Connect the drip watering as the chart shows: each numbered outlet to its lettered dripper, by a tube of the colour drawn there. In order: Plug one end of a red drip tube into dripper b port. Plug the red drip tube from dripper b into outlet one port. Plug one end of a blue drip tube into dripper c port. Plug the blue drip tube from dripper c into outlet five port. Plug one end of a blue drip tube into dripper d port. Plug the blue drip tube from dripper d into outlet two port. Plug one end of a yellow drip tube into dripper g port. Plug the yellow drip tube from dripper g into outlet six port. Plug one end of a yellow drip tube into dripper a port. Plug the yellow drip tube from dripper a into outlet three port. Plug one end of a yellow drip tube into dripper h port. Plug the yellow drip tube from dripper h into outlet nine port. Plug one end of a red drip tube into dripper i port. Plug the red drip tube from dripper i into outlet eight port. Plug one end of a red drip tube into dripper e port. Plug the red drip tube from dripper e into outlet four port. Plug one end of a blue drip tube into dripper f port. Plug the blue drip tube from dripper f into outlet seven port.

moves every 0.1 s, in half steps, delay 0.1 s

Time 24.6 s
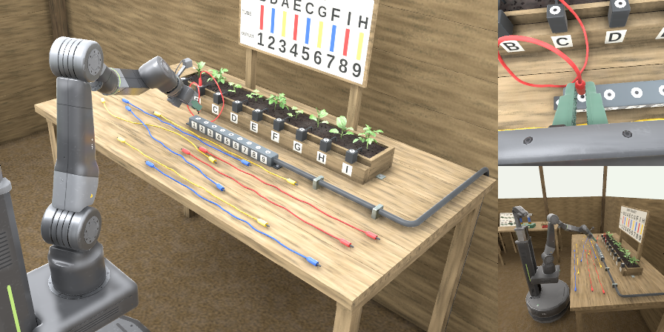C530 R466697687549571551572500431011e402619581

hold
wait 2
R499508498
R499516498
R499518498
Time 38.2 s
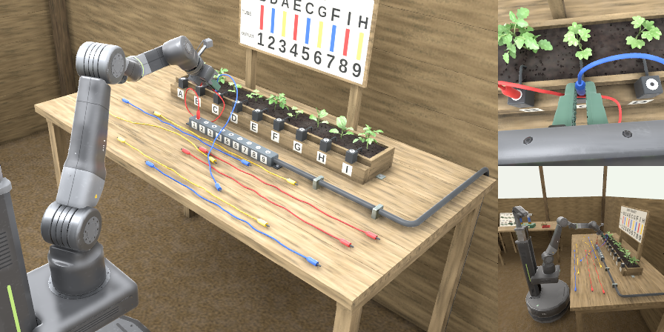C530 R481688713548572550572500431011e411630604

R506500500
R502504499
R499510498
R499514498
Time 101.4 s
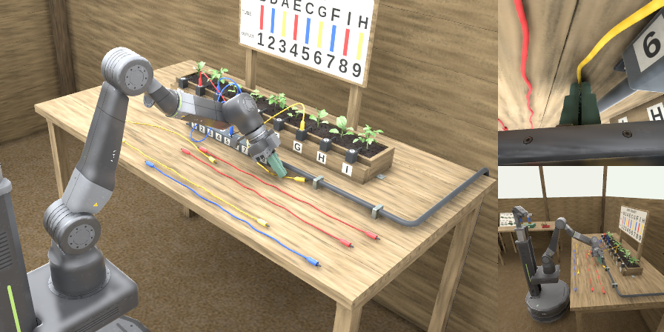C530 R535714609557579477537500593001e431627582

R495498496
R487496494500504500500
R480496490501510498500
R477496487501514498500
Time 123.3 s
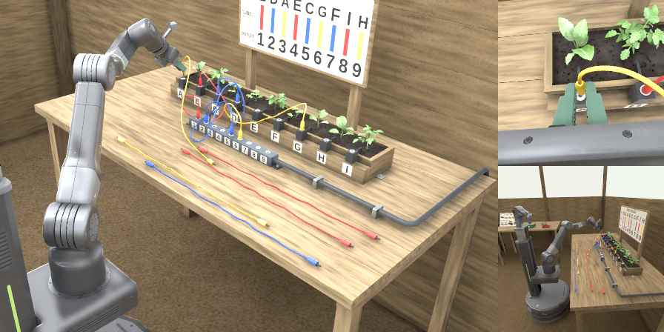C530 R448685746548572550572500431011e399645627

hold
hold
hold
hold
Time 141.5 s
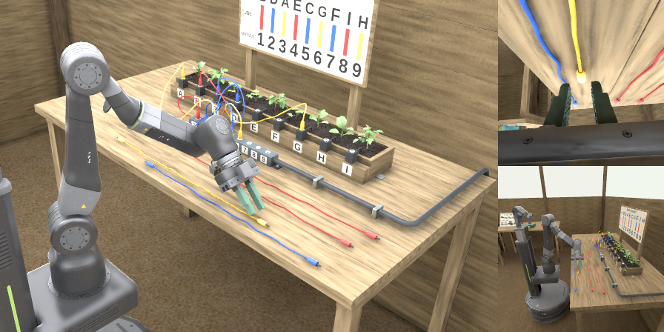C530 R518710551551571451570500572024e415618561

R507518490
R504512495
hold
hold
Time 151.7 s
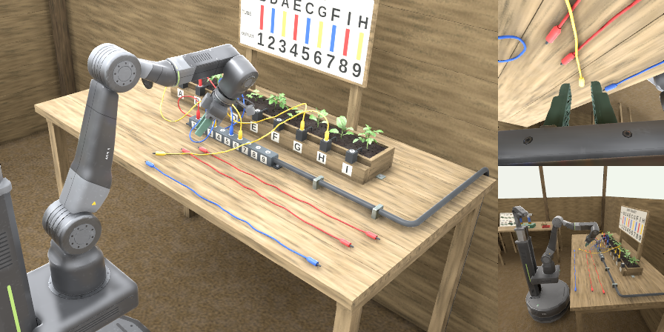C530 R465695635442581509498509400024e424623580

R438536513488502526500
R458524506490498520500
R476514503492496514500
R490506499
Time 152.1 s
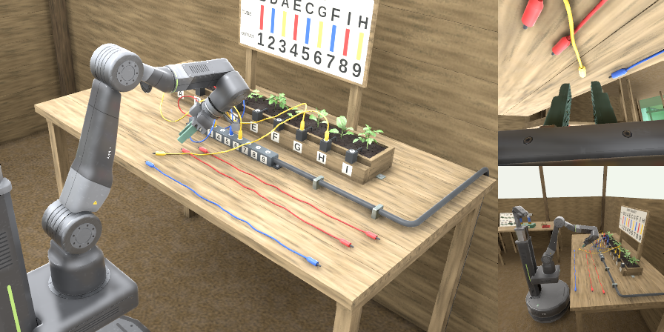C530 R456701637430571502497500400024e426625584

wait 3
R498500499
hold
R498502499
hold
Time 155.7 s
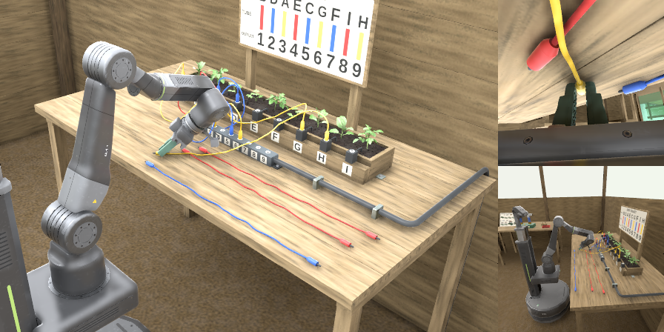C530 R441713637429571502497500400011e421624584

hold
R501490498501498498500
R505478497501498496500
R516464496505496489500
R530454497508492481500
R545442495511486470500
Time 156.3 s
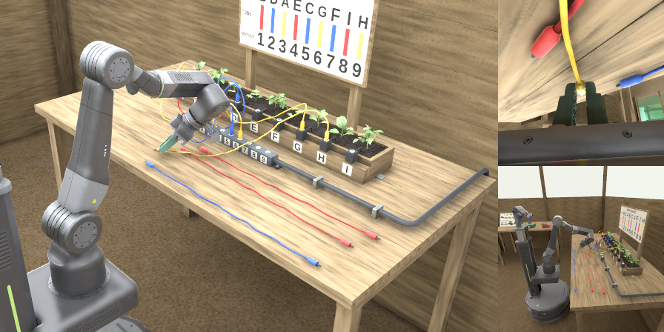C530 R443708637433574503499503400011e418622581

R561432493515482463500
R578426492518480453500
R590426492522478446500
R600430493524476442500
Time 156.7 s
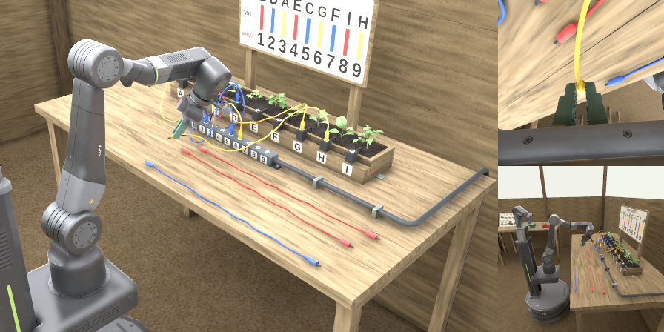C530 R458693636457590505515513402011e412619574

R607438492524474440500
R615450493522474440500
R622458491522474440500
R630470493525474439500
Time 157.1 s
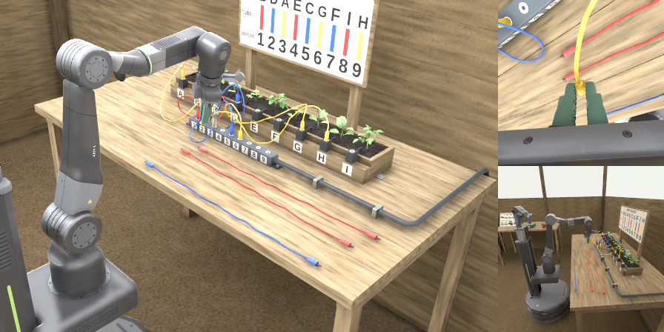C530 R481681634496598517539517410011e409618568

R634478492525474439500
R630488493524476442500
R619496492522478446500
R600514493518482453500
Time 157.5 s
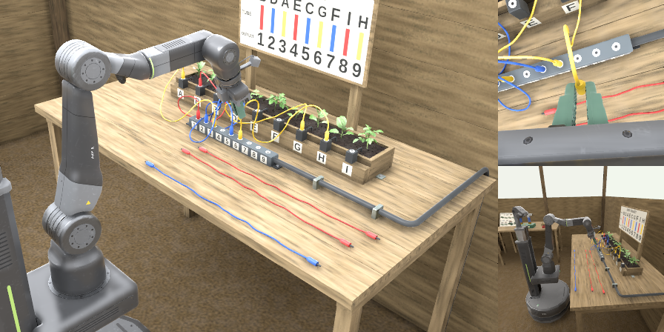C530 R509677633530588536562511422011e411618566

R578530492516486461500
R550552494511490472500
R527566493508492481500
R510568495505496489500
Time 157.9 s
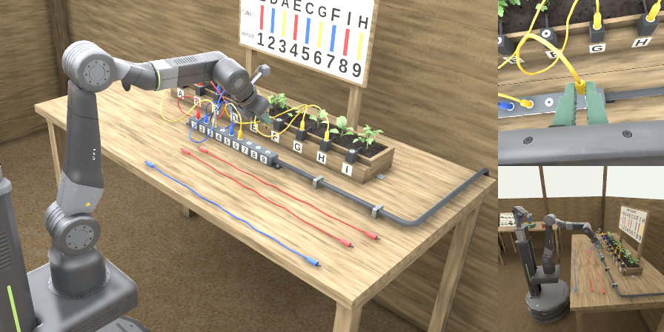C530 R523685632546574548571502430011e414618567

R500560494502498494500
R495544494
R495530496501500498500
R496514499
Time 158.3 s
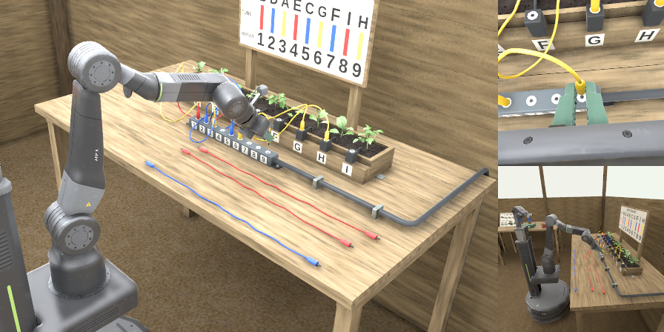C530 R524696631549571550572500431011e416619568

hold
hold
hold
R500508500
R499514502
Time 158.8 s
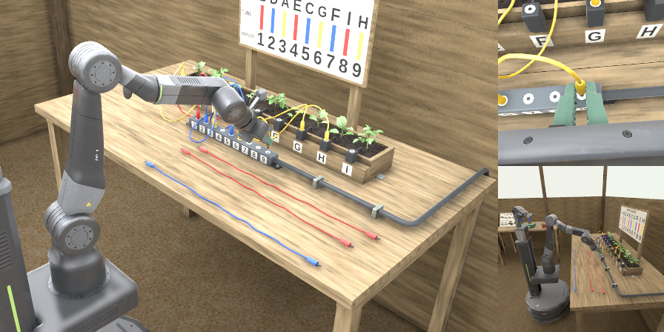C530 R524697631549571551572500431011e416619568

R499516502
R498514499
R498516499
R498516499
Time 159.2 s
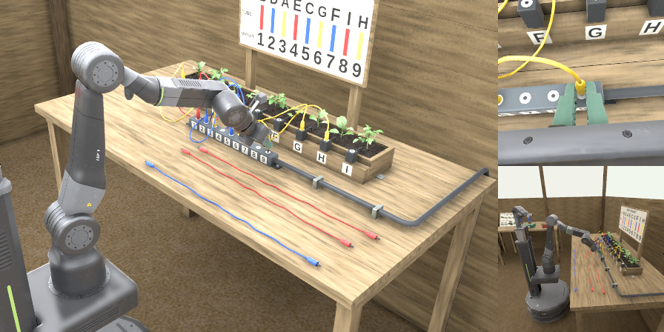C530 R524701631549571551572500431011e418619569

R498518499
R500520500
R500524500
R500526500
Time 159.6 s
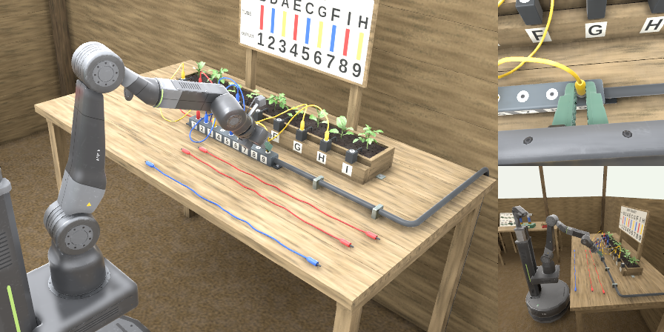C530 R524702631550570551572499431011e418619569

R500520500
R500518500
R500508500
R500500500
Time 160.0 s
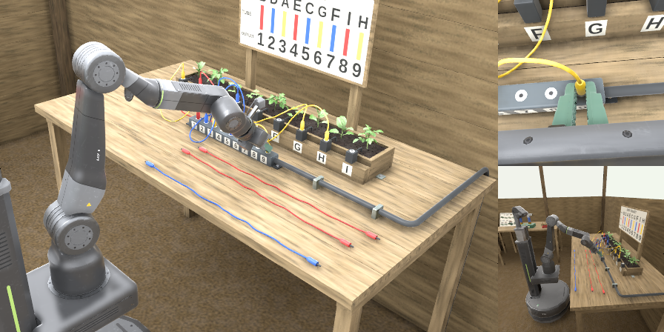C530 R524703631550569552572499431011e418619569

R500498500
hold
hold
R498498499500500500513
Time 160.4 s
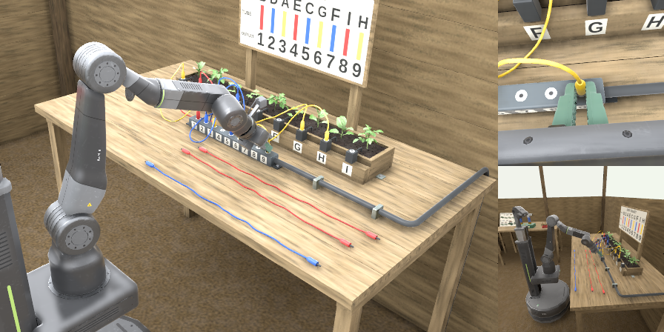C530 R524703631549571551572500431011e418620569

hold
hold
hold
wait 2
R497494497
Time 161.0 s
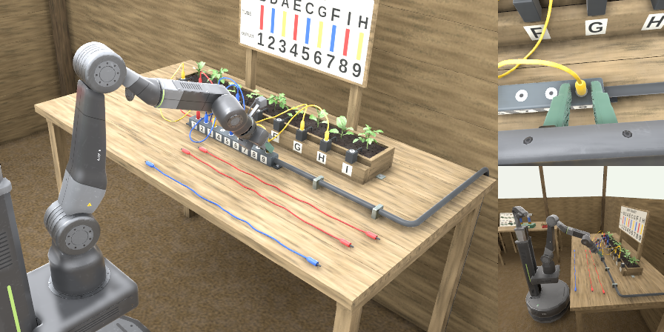C530 R524703631549571551572500431024e418620569

R493490494
R486480485
R476468476498498499500
R471454464492494500500
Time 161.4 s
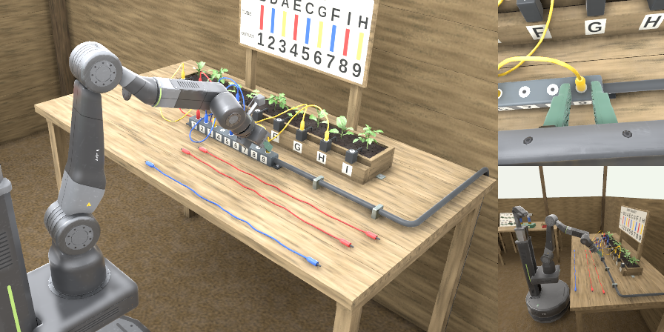C530 R521699628549571550572499431024e414618566

R472446454485490500500
R481446444479484500500
R497450434469478499500
R517460430460472501500
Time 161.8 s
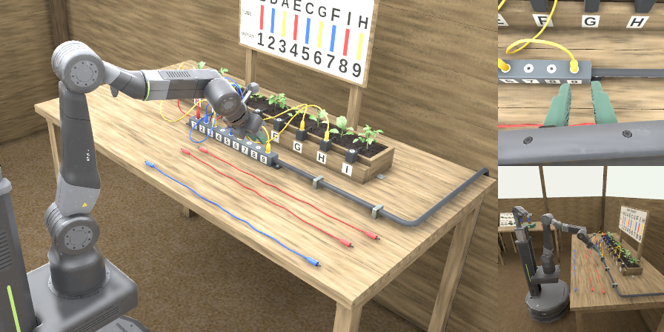C530 R517688617544578544580489441024e407617561

R536470427452466500500
R554478424446462498500
R565482423442460497500
R569488423442458499500
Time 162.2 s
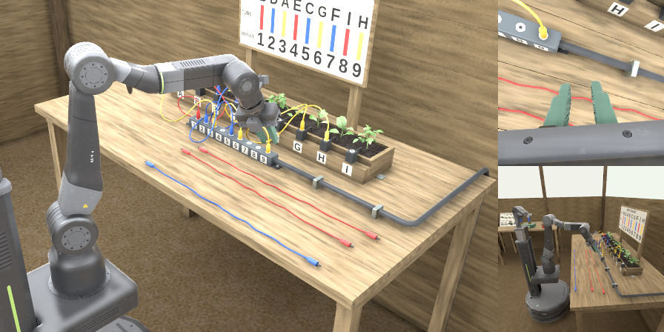C530 R529682599535592519592470477024e418619564

R569494423440458499500
R570500421440460499500
R572506421442460497500
R574516420442458497500
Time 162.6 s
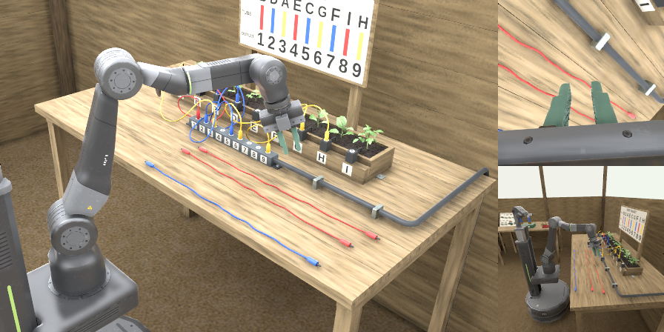C530 R545683582534593490593468519024e433624569

R575522418440458497500
R577526419442460497500
R579530419444462498500
R576538422449464497500
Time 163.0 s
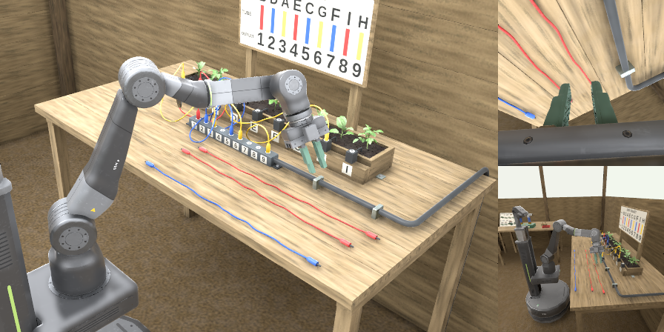C530 R559688567540585467583480552024e445630571

R572544426455468497500
R565544436463472497500
R555544448471478498500
R541538462480486496500
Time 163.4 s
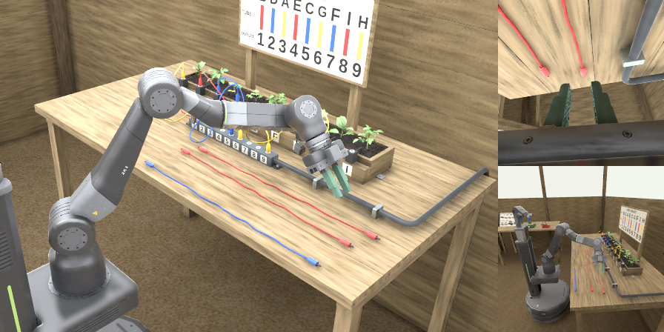C530 R573697553549574454571497570024e455636569

R527528473489492497500
R515516486494496498500
R504506493
hold
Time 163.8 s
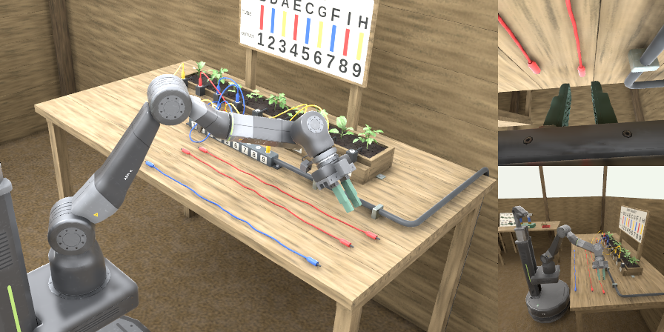C530 R577701549551571452568500573024e459638569

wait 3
R498498501
hold
hold
R496498501
hold
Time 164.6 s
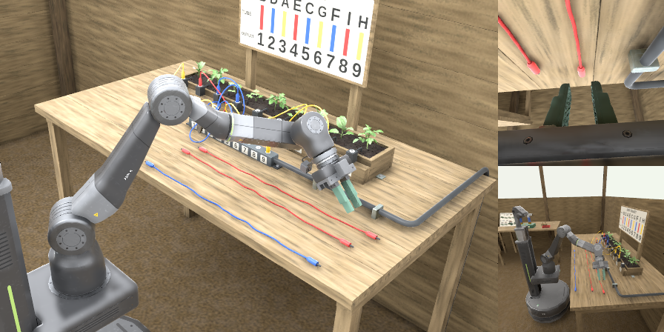C530 R577701550552571452568500573024e458638569

hold
R504502495
R512508487
R521516477
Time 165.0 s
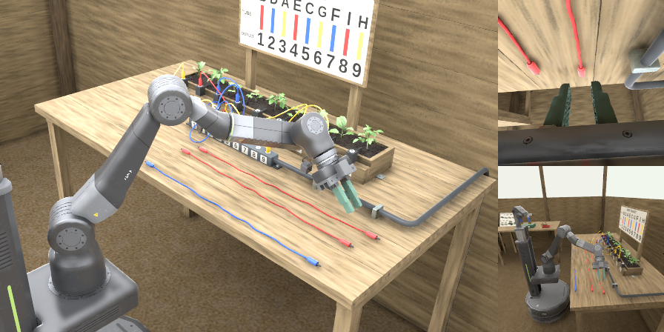C530 R578702548552571452568500573024e460639568

R528522469
R533530466
R531534467
R524530476
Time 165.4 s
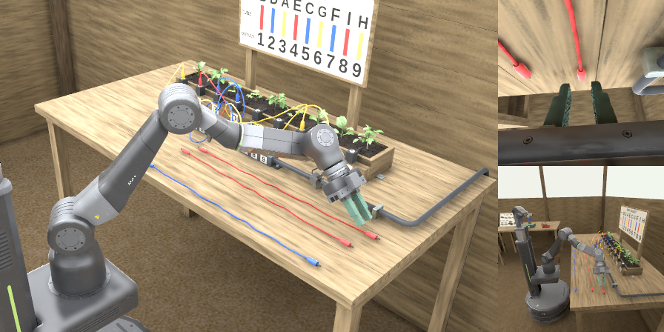C530 R585709542551571452568500573024e467645566

R516524482
R507514490
R501510496
hold
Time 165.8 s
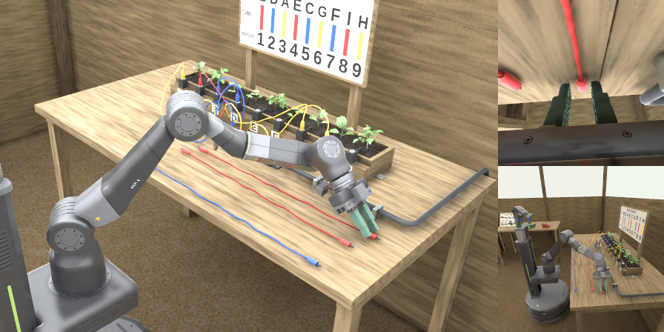C530 R588713539552571452568500573024e469647565

R498500499
hold
R498496499500500500476
hold
hold
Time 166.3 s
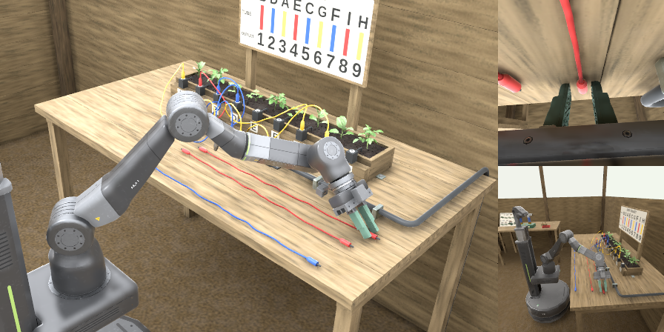C530 R588713539552571452568500573024e470647565

hold
hold
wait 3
R497490503
R498478506504502499500
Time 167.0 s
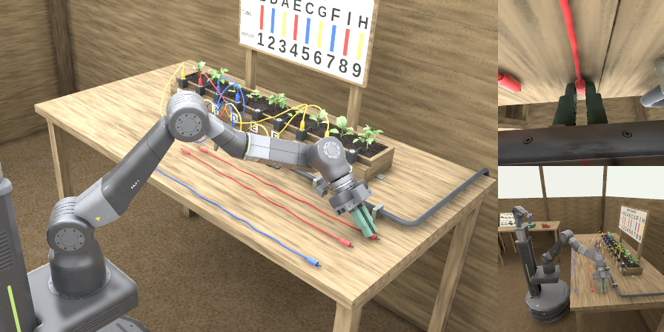C530 R588713539551571452568500573011e469647565

R496462513513508500500
R495450524519514499500
R491436537527520502500
R484426547537526503500
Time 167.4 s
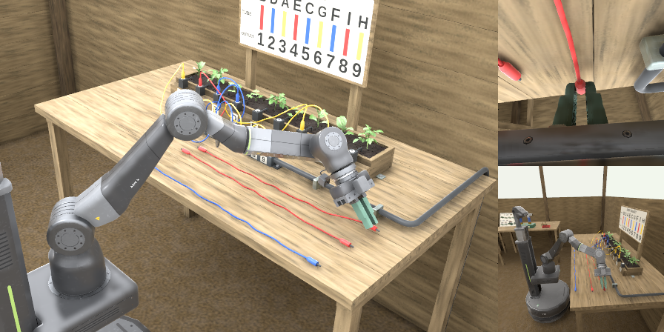C530 R587705543548576456573493568011e469647567

R473418556546532501500
R460414563550538500500
R446414567554540502500
R437418571556540502500
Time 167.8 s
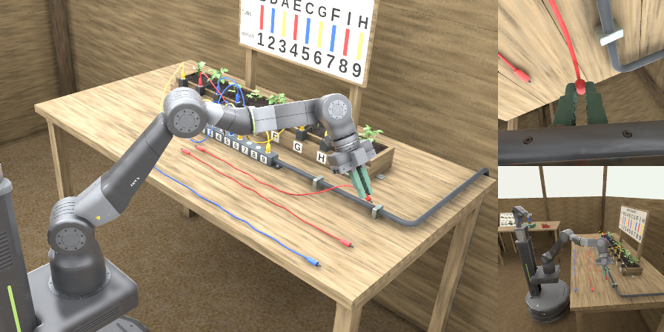C530 R581688555539588473587475542011e466645568

R438426573556538502500
R445438579556538502500
R460454586558540503500
R475464591558540503500
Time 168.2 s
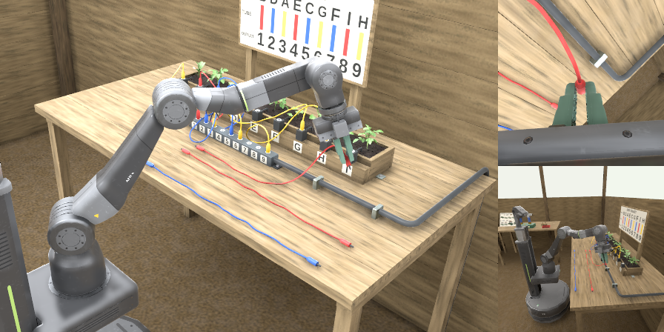C530 R569673572534594500594466503011e459638568

R494474596556540502500
R507482602556540502500
R523488605556540500500
R535492600554540500500
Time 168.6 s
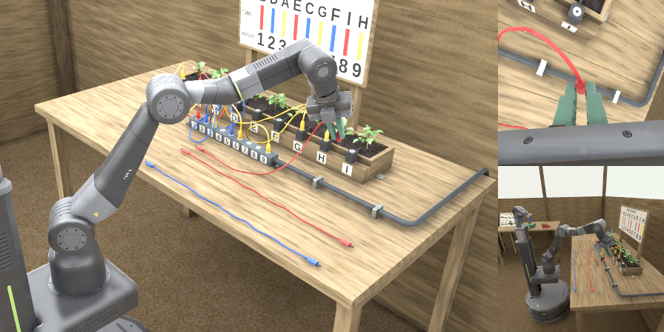C530 R569669593536589528590475463011e458638570

R544504590550536500500
R548520577544530501500
R547538558534524500500
R542552540525518499500
